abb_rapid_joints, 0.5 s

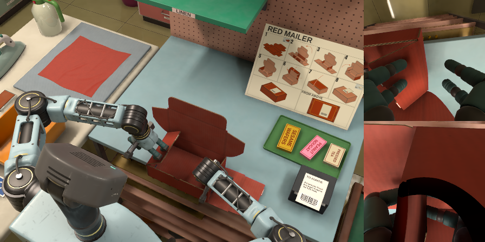R joints 61 39 -83 110 42 -78 -20, 487 -107 823, 40 2 -92, -6 100 -1, 0, tips 19 -6 107, 19 7 106, -19 5 106, -19 -7 107. L joints 85 45 -89 119 75 -85 -23, 440 121 930, 21 -3 -98, 12 99 0, 55, tips 18 38 120, 19 -33 119, -19 -36 120, -19 38 120. Torso joints 679. Base. Camera -118 -341 2011, 52 31 -79, 48 -88 -3
T_ROB_R: MoveAbsJ [60.5,39.2,-83.4,109.9,42.2,-77.8,-19.8], vmax, fine, tool0;
T_ROB_R: g_MoveTo 0.0;
T_ROB_R: Set_thumb [18.5,-5.8,106.8];
T_ROB_R: Set_index [18.6,6.6,106.5];
T_ROB_R: Set_middle [-18.6,5.4,105.9];
T_ROB_R: Set_ring [-18.6,-7.5,106.5];
T_ROB_L: MoveAbsJ [85.4,45.1,-89.2,119.0,75.0,-84.7,-22.5], vmax, fine, tool0;
T_ROB_L: g_MoveTo 54.9;
T_ROB_L: Set_thumb [18.4,37.7,120.4];
T_ROB_L: Set_index [18.6,-33.4,119.0];
T_ROB_L: Set_middle [-18.6,-36.5,119.6];
T_ROB_L: Set_ring [-18.6,37.9,119.8];
Set_torso [679.3];
Set_base [0.0,0.0,0.0];

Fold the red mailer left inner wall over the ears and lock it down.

T_ROB_R: MoveAbsJ [59.9,39.3,-83.9,109.6,41.1,-76.4,-19.6], vmax, fine, tool0;
T_ROB_R: g_MoveTo 0.2;
T_ROB_R: Set_thumb [18.5,4.5,99.6];
T_ROB_R: Set_index [18.6,-7.8,94.8];
T_ROB_R: Set_middle [-18.6,-7.3,94.8];
T_ROB_R: Set_ring [-18.6,6.9,95.0];
T_ROB_L: MoveAbsJ [79.0,33.3,-91.0,101.5,79.6,-85.0,-18.0], vmax, fine, tool0;
T_ROB_L: g_MoveTo 63.1;
T_ROB_L: Set_thumb [18.4,37.7,120.5];
T_ROB_L: Set_index [18.6,-42.0,120.5];
T_ROB_L: Set_middle [-18.6,-38.2,120.2];
T_ROB_L: Set_ring [-18.6,38.0,119.7];
Set_torso [678.5];
Set_base [0.0,-0.1,0.0];
